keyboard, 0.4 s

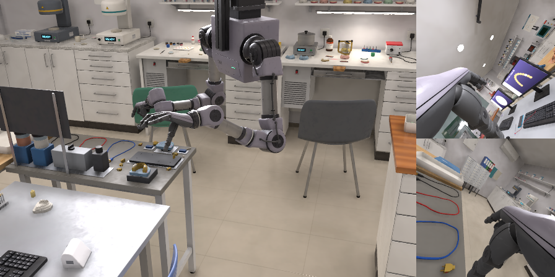R -384 828 2141, -19 97 16, -63 -25 73, 72, tips 15 -12 123, 26 105 125, 5 43 74, -11 40 66, -27 37 60. L -200 582 1336, -62 57 -53, 65 76 5, 96, tips 15 12 123, 26 -105 124, 5 -106 125, -16 -106 122, -40 -102 103. Base. Camera 958, -1 40 91, 100 3 0

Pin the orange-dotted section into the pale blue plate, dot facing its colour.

R> d40 f26 s15 k10 e25 l1 x1
